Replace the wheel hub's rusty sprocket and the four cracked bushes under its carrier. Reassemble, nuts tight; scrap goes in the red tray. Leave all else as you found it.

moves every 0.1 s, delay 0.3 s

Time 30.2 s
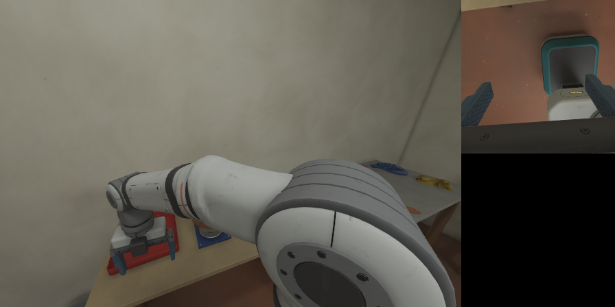C520 R441603321500600500595500532110e517520272 E481520

hold
E510508
E535527
E567550
E591569
E597573
E581561
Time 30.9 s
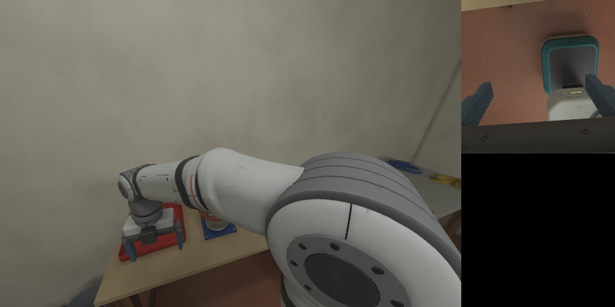C521 R446602323500600500596500528110e518519271 E483522

E551538
hold
hold
hold
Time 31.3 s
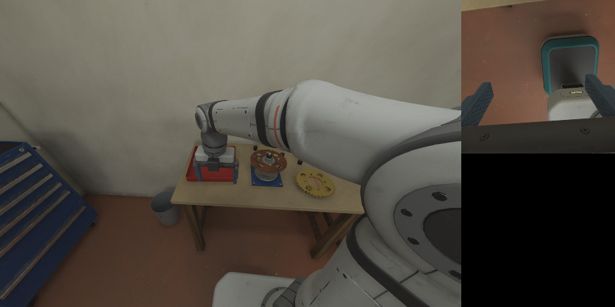C539 R489595339500600500599500488110e535512262 E507540

hold
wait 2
R509502506500500500460
R520504513500500500460
R532507520500500500460
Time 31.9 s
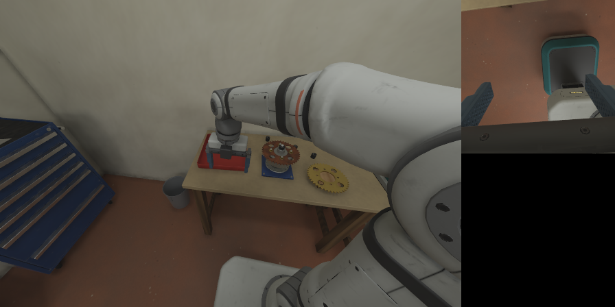C541 R495594340500600500598500482110e537511261 E510542

R540509525500499500460
R545510527500499500460
R546511529500499499460
R546511529501500499467
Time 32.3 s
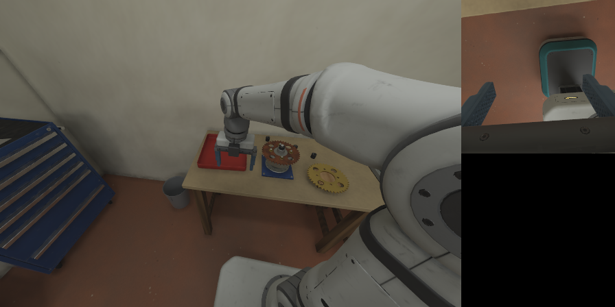C541 R503596345500600499598500482099e537511262 E510542

R546511529
R547510529501499500500
R547510530
R547510530500499499500
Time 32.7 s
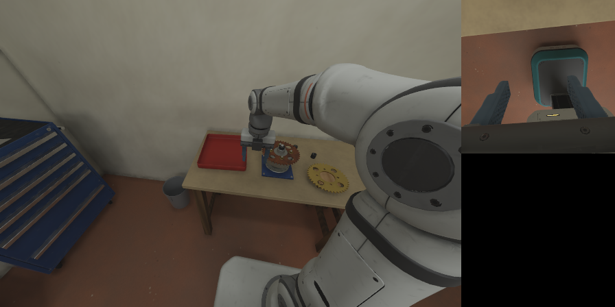C541 R519600355500600499599500484068e537512270 E510542

R546511529
R545511528
R542509526
R533507520
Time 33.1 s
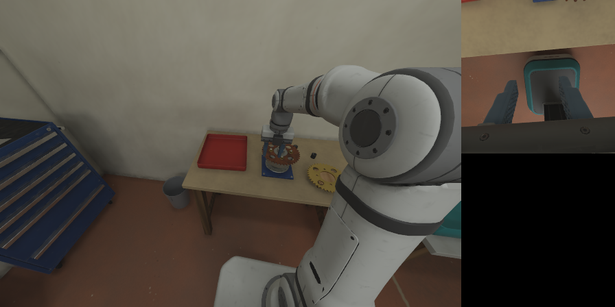C541 R542605369499600500599501485048e540514282 E510542

R522505514
R510502507501499499500
hold
hold
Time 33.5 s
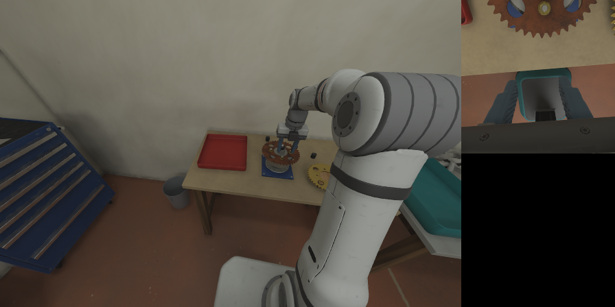C541 R559609380499600499599501485048e545519293 E510542

hold
hold
B502500500
B509500500
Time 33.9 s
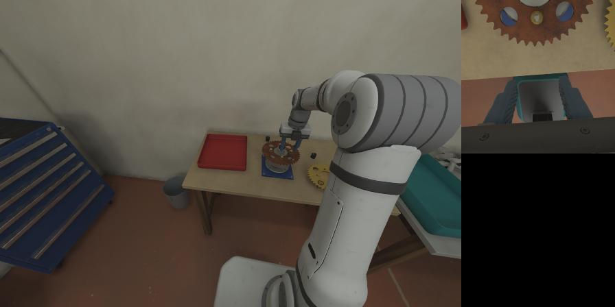C541 R562609382500600500599500486048e546519295 E510542

B519500500
B528500500
R501501501 B536500500
B541500500
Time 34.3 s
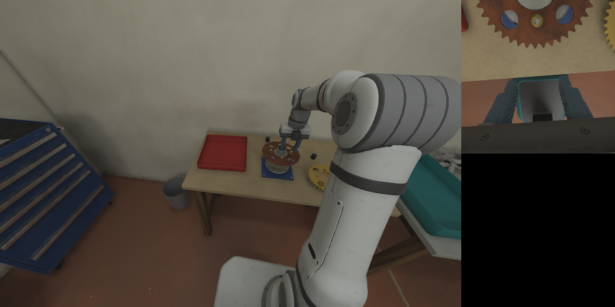C541 R562609382500600501599500486048e546519295 E510542

B543500500
B543500500
B540500500
B535500500
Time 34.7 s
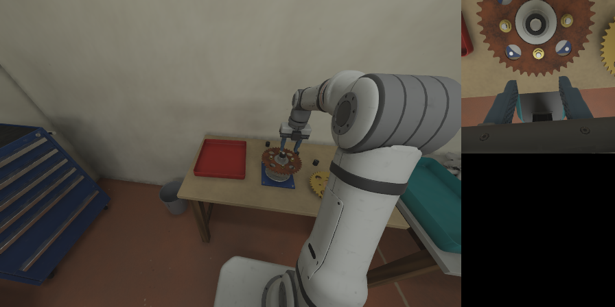C541 R562609382500600500599500486048e546519293 E510542

B528500501
B518500501
B508500501
hold
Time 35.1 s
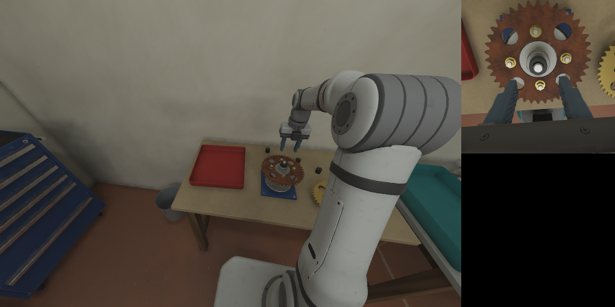C541 R562609382500600500599500486048e546519293 E510542

hold
hold
R499503493 B500500500
R497505485
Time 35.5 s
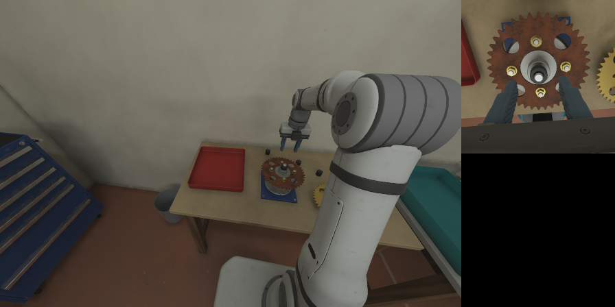C541 R562609382500600500599500486048e546519295 E510542

R495508479500501500500
R494510476
R495508479
R497505485
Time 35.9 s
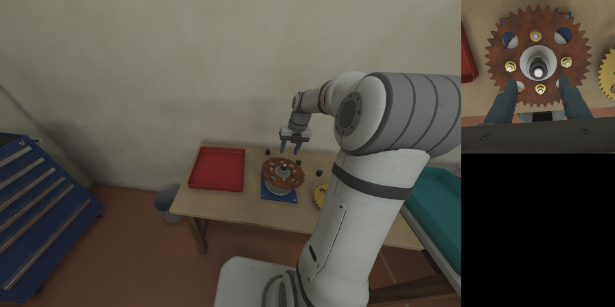C541 R561611378500600500599500486048e546518293 E510542

R499503492
hold
hold
hold
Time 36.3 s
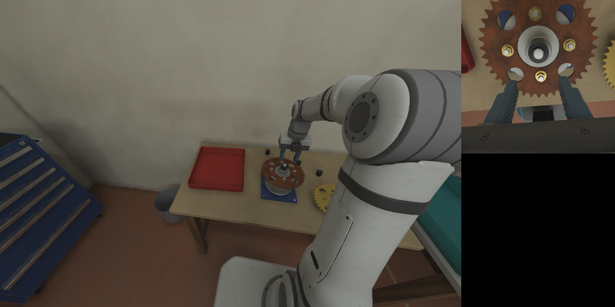C541 R559614370500600500599500485048e545516287 E510542

R501507505
R502514510
R504523515
R504528516
R503528511
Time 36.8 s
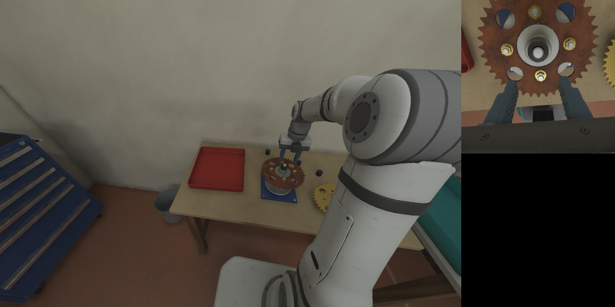C541 R559615370500600500599500485048e545516288 E510542

R501525504
R500519500
R500512500
R500506500
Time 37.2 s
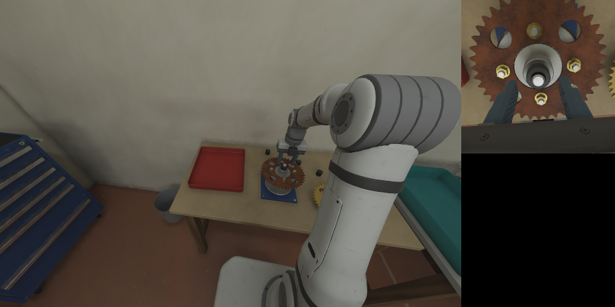C541 R561626376500600500599500485048e547520297 E510542

hold
hold
R500500499500500500460
R500500500500500500460
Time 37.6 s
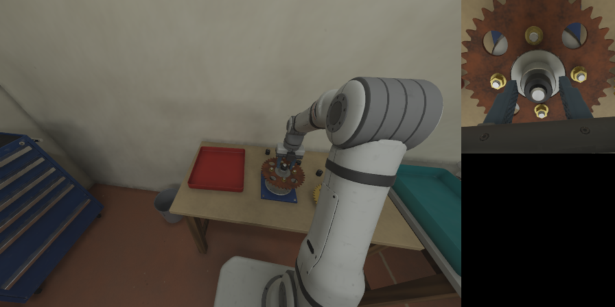C541 R561632376500600500599500485048e547521300 E510542

R500500500500500500460
R500500500500500500460
R500500500500500500465
hold
hold
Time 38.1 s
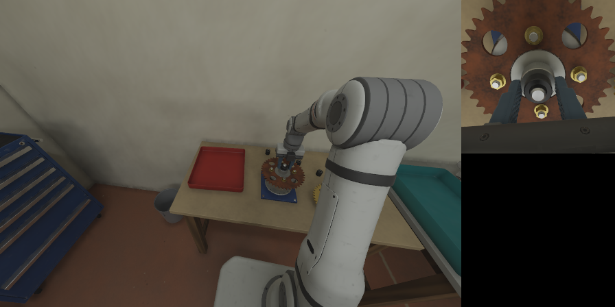C541 R561632376500600500599500485035e547521300 E510542

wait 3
R500488499
R499477499
R493474497
R485480495
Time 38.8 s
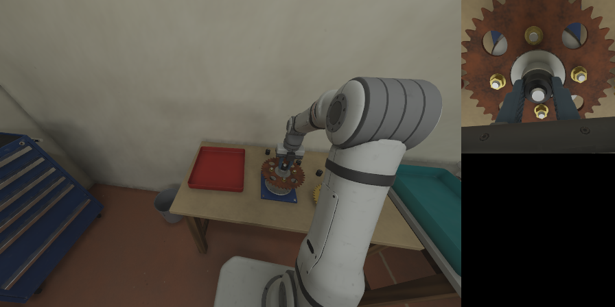C541 R561632376500600500599500485031e547522300 E510542

R473494491
R462508487
R456519485
R454523484
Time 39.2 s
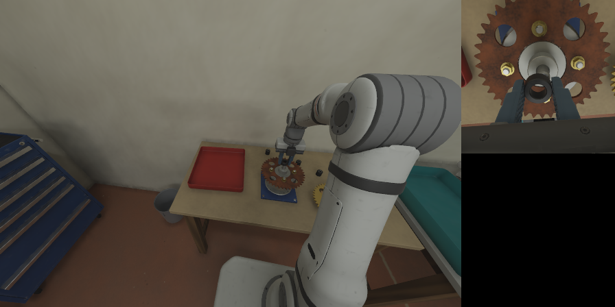C541 R559624375500600500599500485031e545519295 E510542

R453525484
R452525484
R452526484500500501500
R453526484
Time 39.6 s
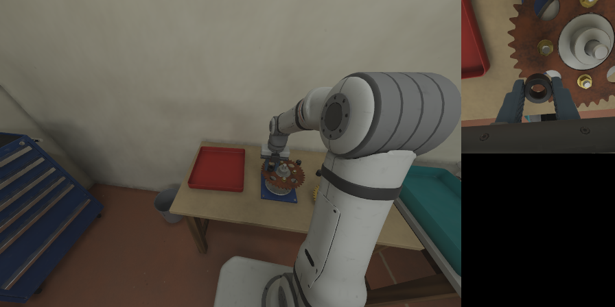C541 R540630369501600500599499485031e540518292 E510542

R455528484
R456530485
R460535487
R466540489
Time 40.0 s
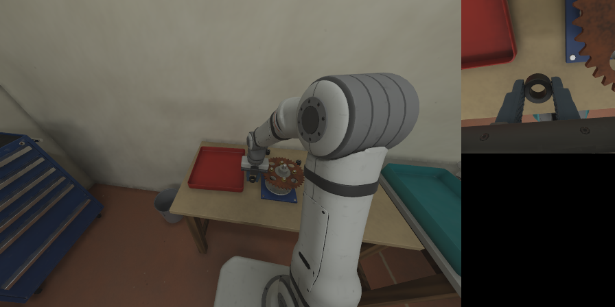C541 R522639363501600500599499485031e532519295 E510542

R477542492
R487538495
R495528498
R499518500
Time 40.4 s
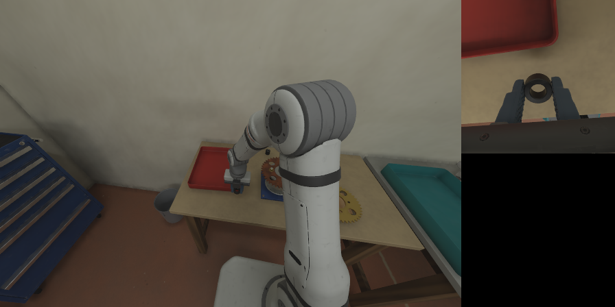C541 R503656356501600500599499485031e522524302 E510542

R500508500
hold
hold
hold
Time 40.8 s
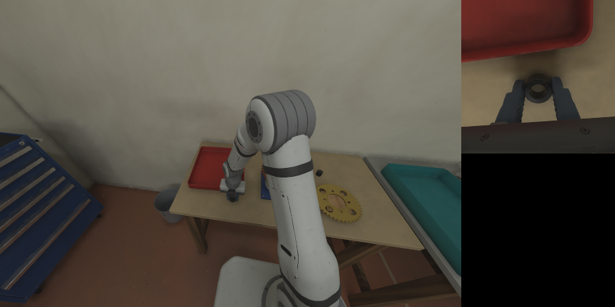C541 R499668355500600500599500485031e517530311 E510542

R501500500
R501502500
R500504500
R500504500
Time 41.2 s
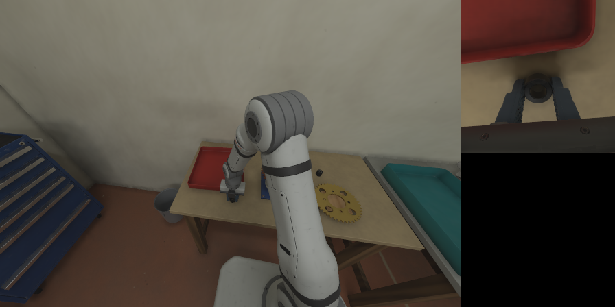C541 R499669355500600500599500485031e517530311 E510542

R500500500
hold
hold
hold
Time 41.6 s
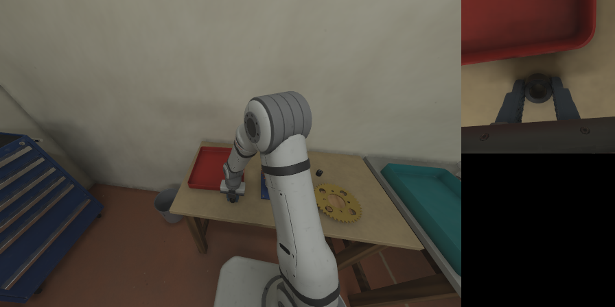C541 R500670355500600500599500485031e517531312 E510542

hold
hold
R500500500500500500510
R500500500500500500507
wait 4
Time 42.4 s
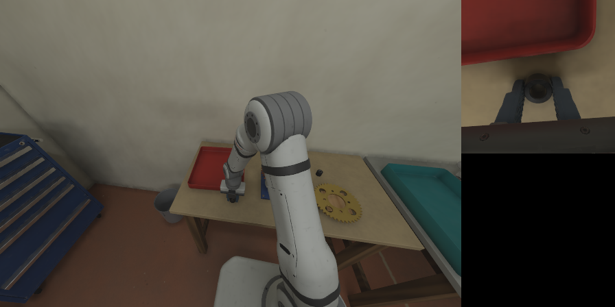C541 R499670355500600500599500485036e517531312 E510542

R500489500500503500500
R501478500500508500500
R505466502500521500500
R511459505500534500500
R520457509500541500500
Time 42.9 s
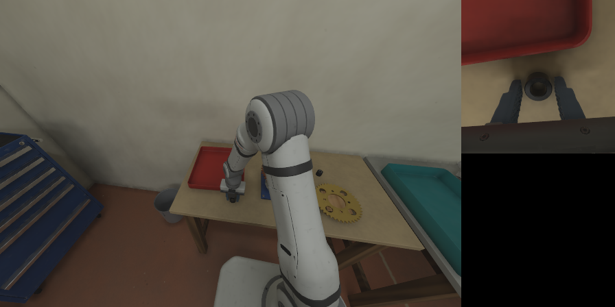C541 R500669355500600500599500483038e517530311 E510542

R528460513500543501500
R534466517500544501500
R539472519500545500500
R542478520500544499500
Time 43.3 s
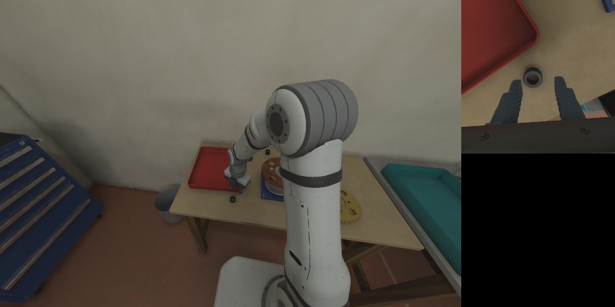C541 R506650358500600500577500437038e524523301 E510542

R544481521500544500500
R544483521500544500500
R544484521500544500500
R542488520500542499500
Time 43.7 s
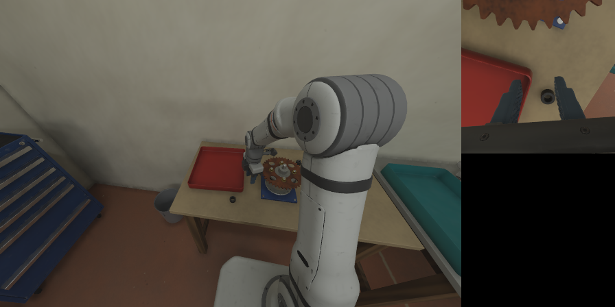C541 R523639366500600500522500402038e532520296 E510542

R538492518500538499500
R528502513500529500500
R517510508500519500500
R507514504500510500500
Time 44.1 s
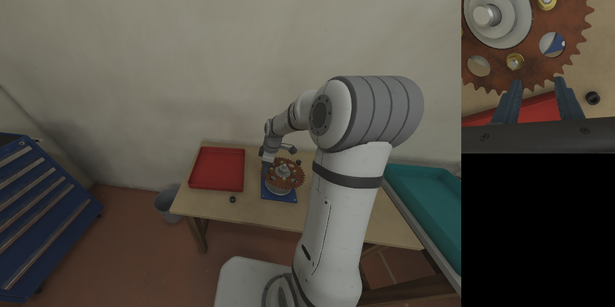C541 R539633374500600500466500406038e539520298 E510542

R501512501
R500507499
hold
hold
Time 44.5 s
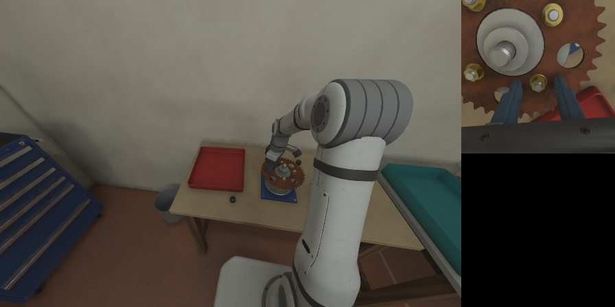C541 R547637378499600500438499422038e543523303 E510542

R500500500500500499462
hold
hold
hold
hold
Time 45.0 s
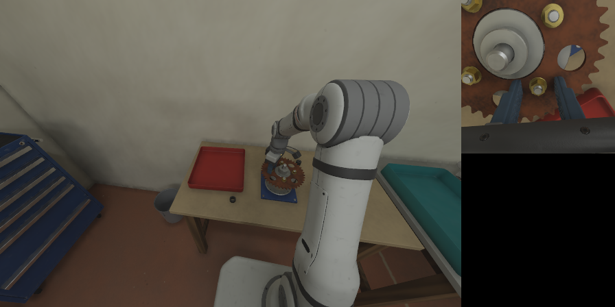C541 R547638378500600500438500421038e543523304 E510542

hold
R500499500500496500500
R500499500500477500500
R500501500500455500500
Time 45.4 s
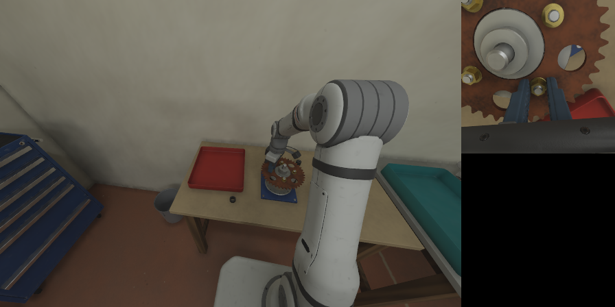C541 R547638378500600500438500421019e543523304 E510542

R500501500500444500500
R500501500500443500500
R500501500500443500500
R500501500500442500500
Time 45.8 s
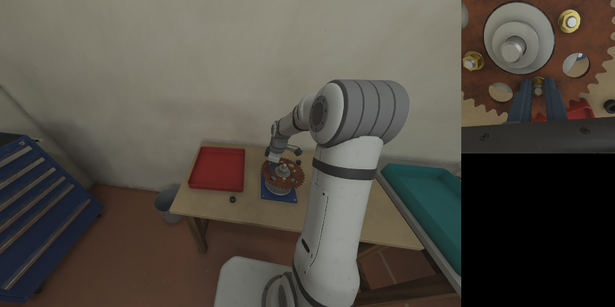C541 R547638378500600500458500409014e543523304 E510542

R500501500500442500500
R500501500500442499500
R500501500500442499500
R500501500499442499500
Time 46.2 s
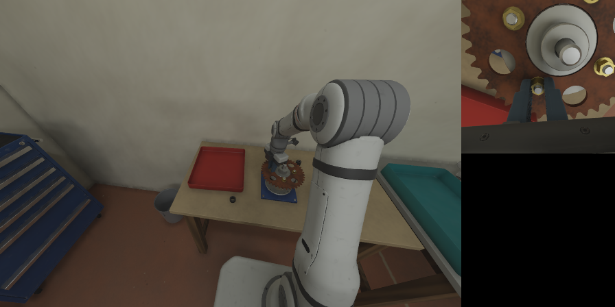C541 R547638378500600500550500413014e543523304 E510542

R500501500499442499500
R500501500500442500500
R501501500500443500500
R501501500500443499500
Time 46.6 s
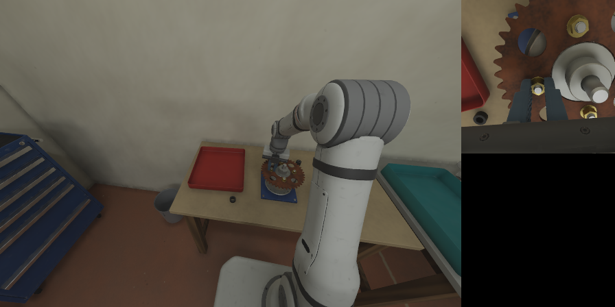C541 R547638378500600500598500481014e543523304 E510542

R501501500500442499500
R501501500500442499500
R501501500500442499500
R501501500500442499500
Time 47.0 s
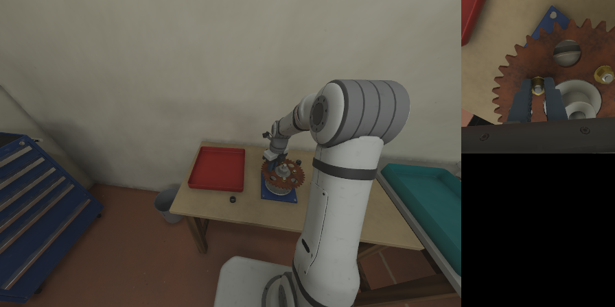C541 R547638378500600500579500561014e543523304 E510542

R501501500500442499500
R501501500500442500500
R501501500500443500500
R501501500500443499500
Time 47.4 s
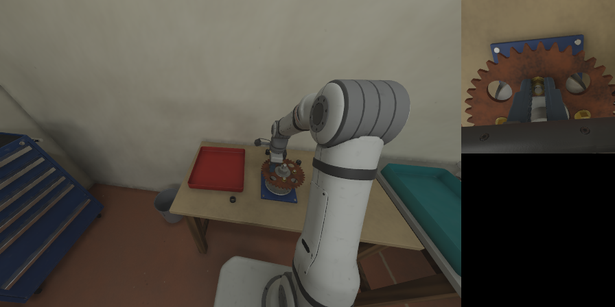C541 R547638378500600500516500599014e543523304 E510542

R501501500500442499500
R501501500500446500500
R501501500500466500500
R501501500500487500500
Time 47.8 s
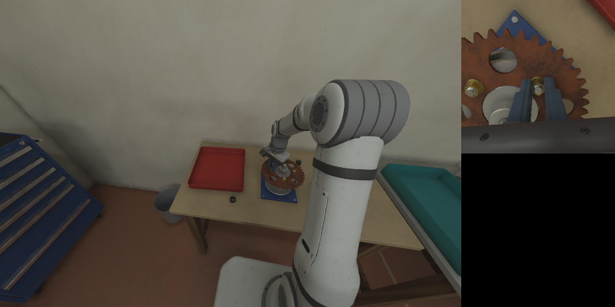C541 R547637378500600500437500577014e543523304 E510542

hold
hold
R501501500500501500510
R501501500500502500500
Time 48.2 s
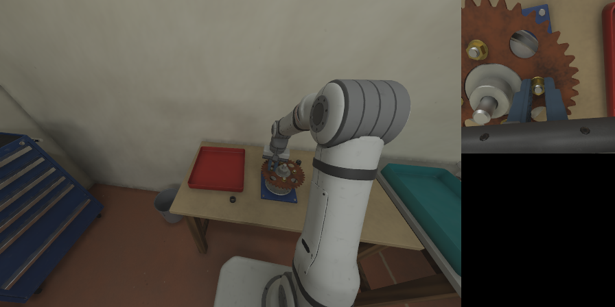C541 R547637378500600500403500525014e543523304 E510542

R501501500500504500500
R501501500500507500500
R500500500500518500500
R499500500500530500500
R500499500500544500500
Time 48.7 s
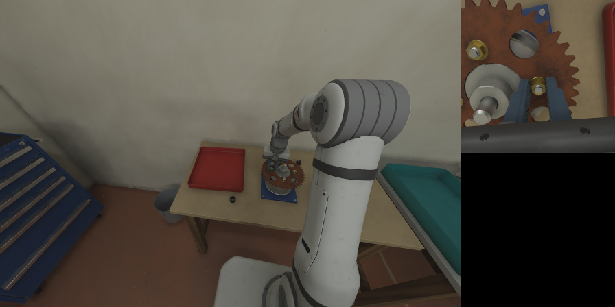C541 R547638378500600500404500527023e543523304 E510542

R500500500500555500500
R500500500500560500500
R500500500500561500500
R500499500500560500500
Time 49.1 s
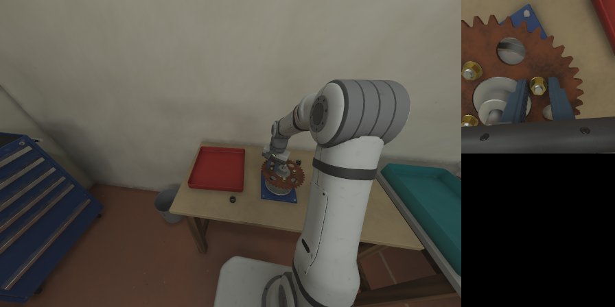C541 R547638378500600500423500564024e543523304 E510542

R500499500500560500500
R500500500500561500500
R500500500500561500500
R500500500500561500500
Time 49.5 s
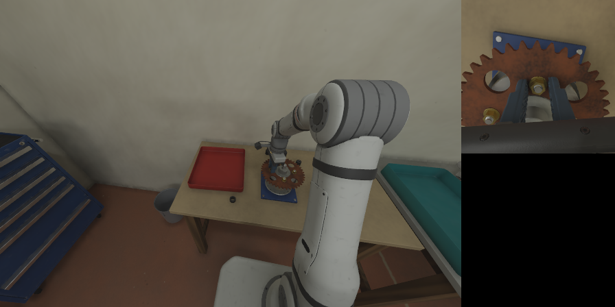C541 R547638378500600500501500600024e543523304 E510542

R500500500500560500500
R500500500500560500500
R500500500500561500500
R500500500501561500500
